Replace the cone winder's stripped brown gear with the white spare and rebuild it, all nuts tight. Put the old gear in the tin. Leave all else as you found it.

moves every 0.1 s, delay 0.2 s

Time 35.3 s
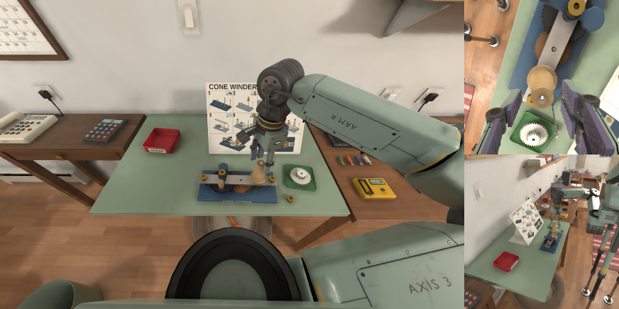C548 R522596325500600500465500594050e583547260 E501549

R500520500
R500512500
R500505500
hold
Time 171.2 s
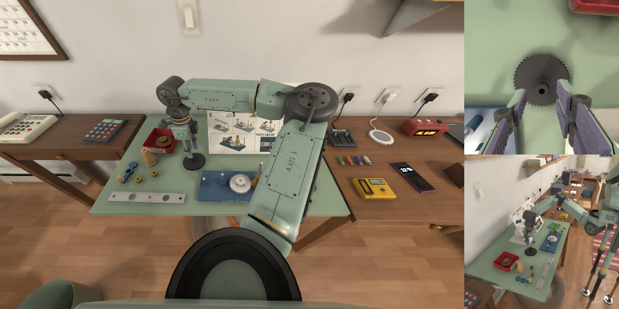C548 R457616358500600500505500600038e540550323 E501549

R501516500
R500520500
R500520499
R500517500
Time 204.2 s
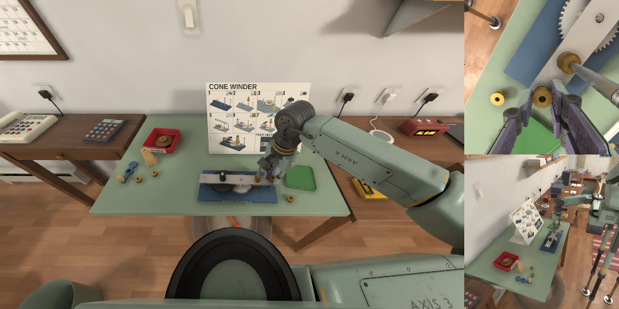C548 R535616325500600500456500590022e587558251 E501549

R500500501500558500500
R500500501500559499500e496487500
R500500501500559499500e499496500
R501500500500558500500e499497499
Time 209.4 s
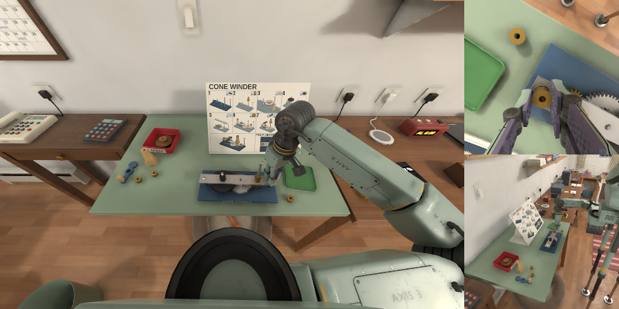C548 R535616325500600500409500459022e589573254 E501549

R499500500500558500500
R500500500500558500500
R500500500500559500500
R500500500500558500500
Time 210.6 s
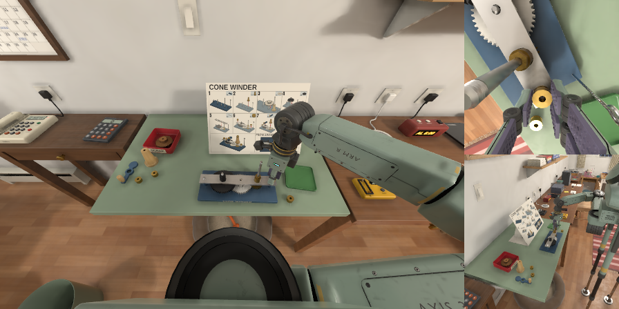C548 R535617325500600500559500581022e585550250 E501549

R501500500500558500500e500501501
R501500500500558500500e499497499
R501500500500558500500e500502501
R501500500500560500500e499498500
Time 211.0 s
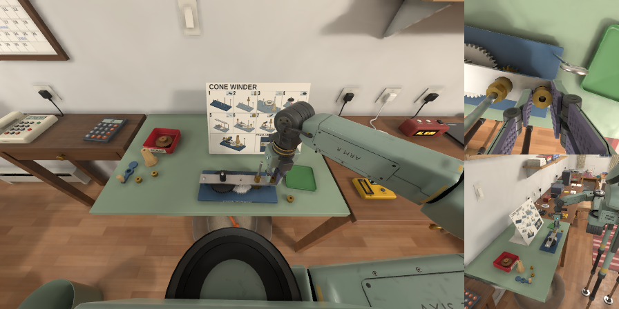C548 R535616325500600500600500507022e584548249 E501549

R501500500500560500500e501504501
R501500499500558500500e500501500
R501500499500559500500e500501500
R500500499500558500500e500500500
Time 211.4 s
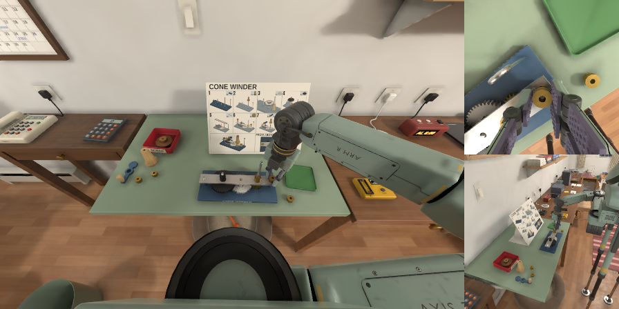C548 R535616325500600500568500427022e584548249 E501549

R500500499500559500500e499497499
R500500499500558500500e500500500
R500500499500554500511
R500500499500535500500
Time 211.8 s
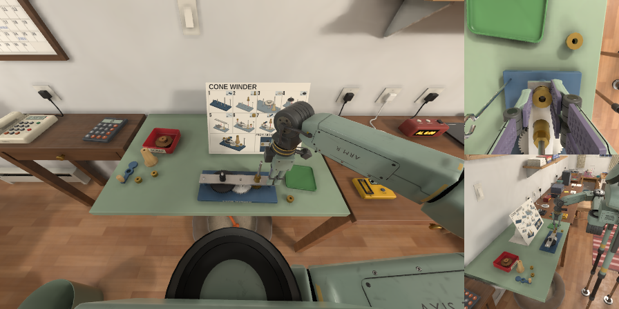C548 R535617325500600500487500401022e584548249 E501549

R500500499500508500500
R500500500500477501500e504513501
R500500500500453500500
R500500500500442500500
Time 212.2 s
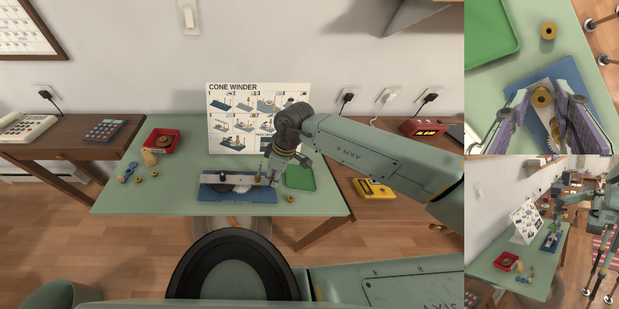C548 R535617325500600500454500411033e583546249 E501549

R500500500500442500500
R500500500500441500500e506524504
R500501500500441500500
R500501500500441500500
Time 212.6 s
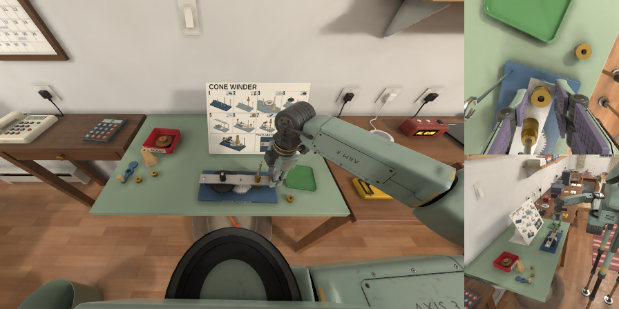C548 R535616325500600500535500406033e586554250 E501549

R500500501500441499500
R500500501500440499500
R500500500500441500500
R500500500500441500500
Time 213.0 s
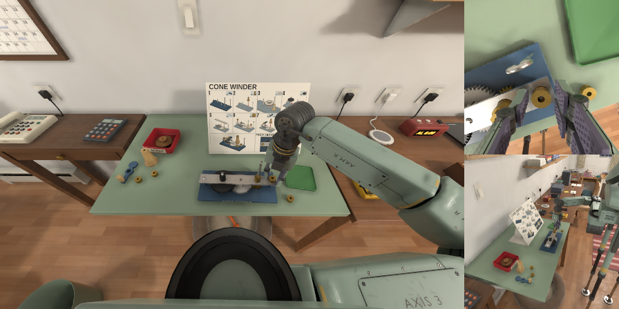C548 R535617325500600500595500468033e588563252 E501549

R500500500500441500500e500502501
R499500500500440500500
R500500499500441500500e500504501
R500500500500441500500e500495498
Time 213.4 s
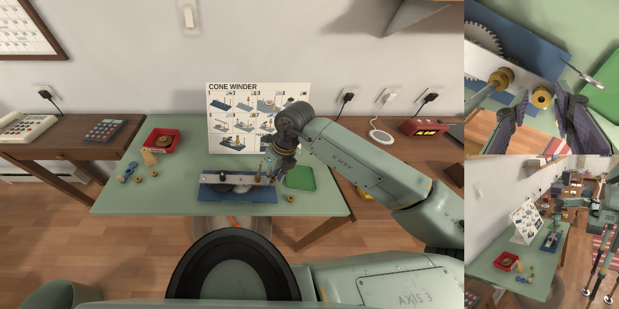C548 R535616325500600500585500553033e588568253 E501549

R500500500500442500500
R500500500500441500500
R500501500500442500500e500498499
R500500500500441500500e499492499
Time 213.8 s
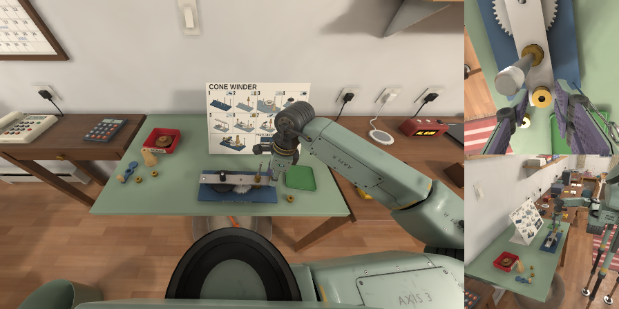C548 R535617325500600500514500599033e588568253 E501549

R500499499500440499500
R500500500500441500500e500499500
R500501501500442500500e500496499
R500500500500442500500
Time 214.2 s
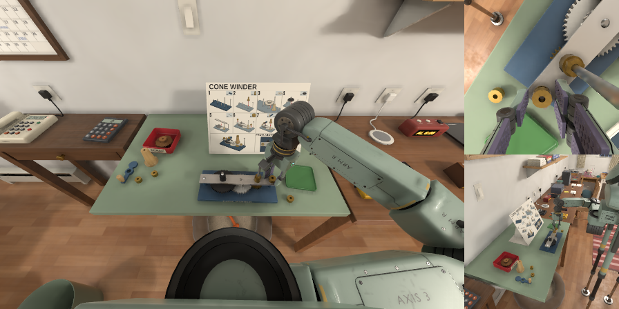C548 R535616325500600500432500573033e588569253 E501549

R500500500500441500500
R500500500500441500500
R500500500500444500483
R500500500500466500500
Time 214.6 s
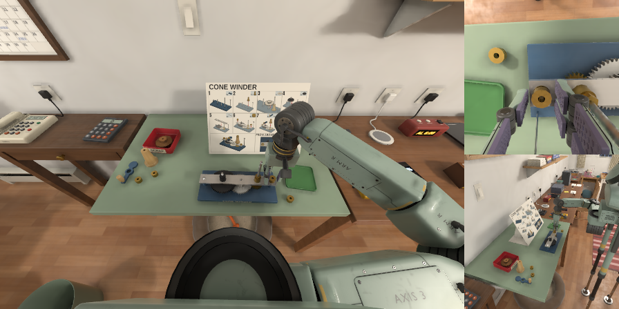C548 R535617325500600500400500495033e589571254 E501549

hold
hold
hold
hold
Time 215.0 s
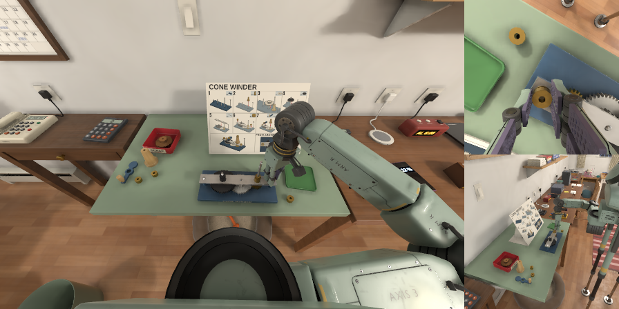C548 R535617325500600500411500455023e589575255 E501549

R500500500500500500493
hold
hold
R499500500500522500500e499474493
R499500500500545500500
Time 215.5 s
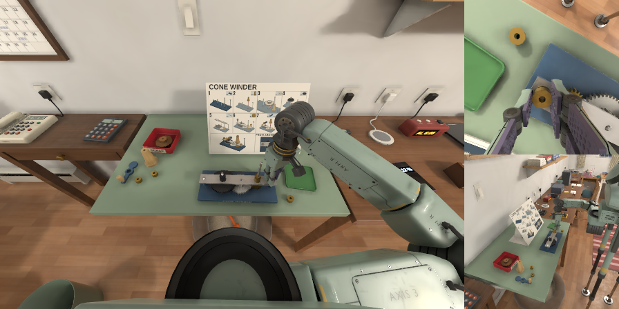C548 R535617325500600500410500455022e589575255 E501549

R500500500500554500500e497474494
R500500500500553500500
R500500500500554500500
R500500500500554500500
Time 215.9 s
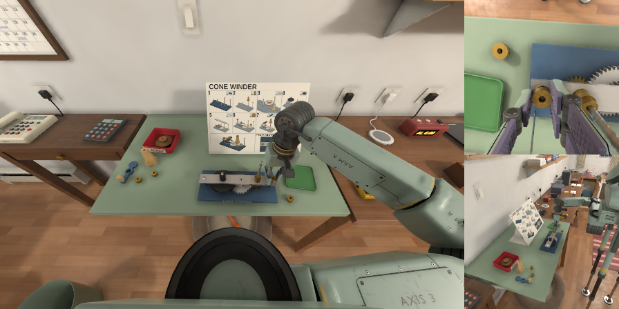C548 R535617325500600500400500506022e588565252 E501549

R500500500500547500500
R500500500500540500500
R500500500500539500500e498493500
R500500501500537500500
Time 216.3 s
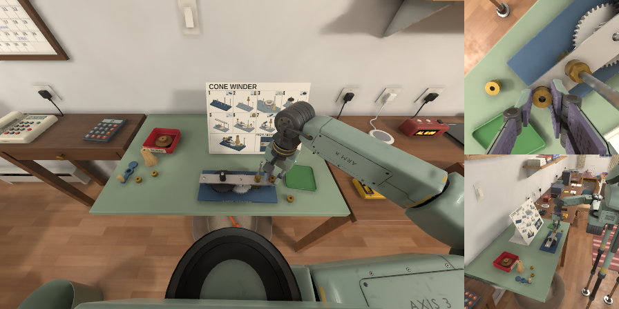C548 R535617325500600500432500573022e587558251 E501549

R500500501500538500500
R500500501500538500500
R500500500500538500500
R500500500500538500500
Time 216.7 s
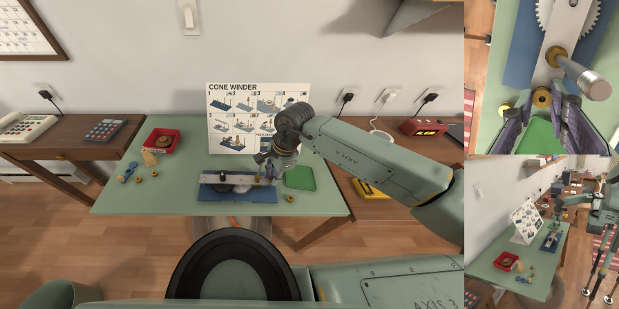C548 R535617325500600500482500598022e586555250 E501549

R500500500500538500500
R500500501500537500500e497491500
R500500500500537500500e498497501
R501500500500538500500e498498501
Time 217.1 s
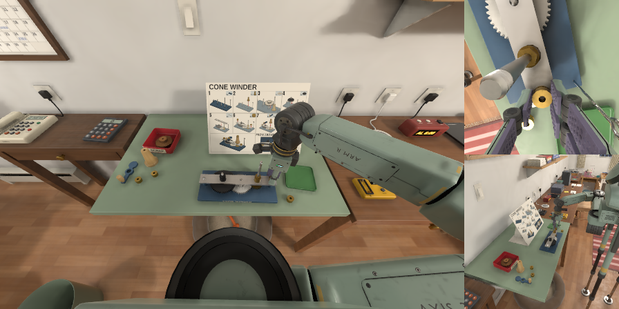C548 R535617325500600500538500592022e584549249 E501549

R501500500500537500500e501506502
R501500500500538500500
R501500500500538500500e498496501
R501500500500538500500e501506502
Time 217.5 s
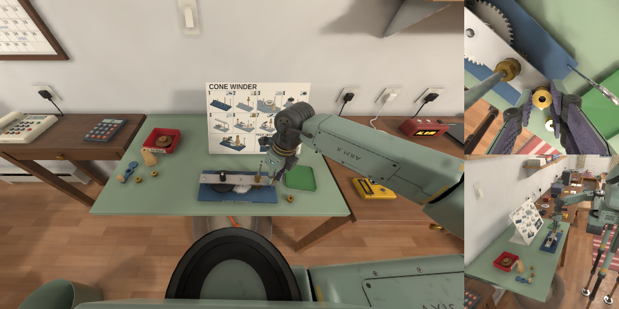C548 R535617325500600500581500558022e584548249 E501549

R501500500499538500500
R501500500499538500500e499496500
R501500500500538500500e499497499
R501501500500537499500e502505500
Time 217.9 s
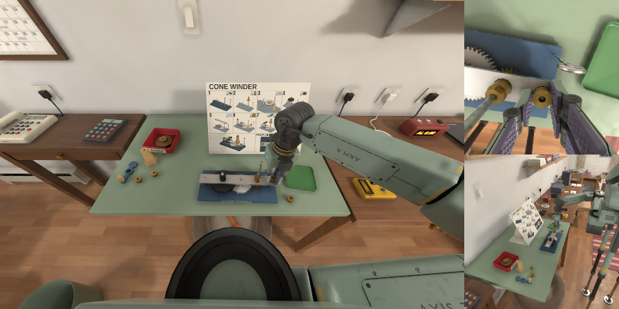C549 R535617325500600500600500506022e584549249 E501549

R501501500500538499500
R500500500500487500504e499497500
hold
hold
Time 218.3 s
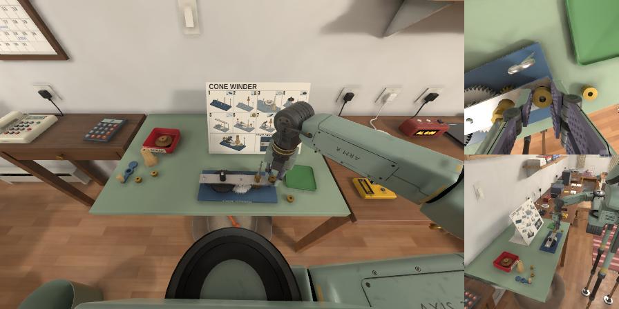C548 R535617325500600500587500451023e584548249 E501549

hold
hold
R500500500500500500490
hold
R500500500500503500500
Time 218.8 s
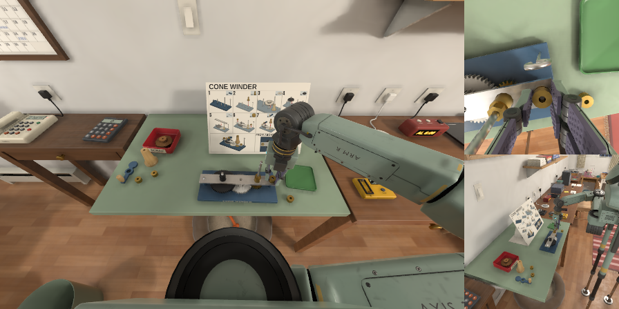C548 R535617325500600500597500475022e584548249 E501549

R500500500500508500500
R500500500500511500500
R500500500500512500500e500500500
R500500500500511500500e502505500
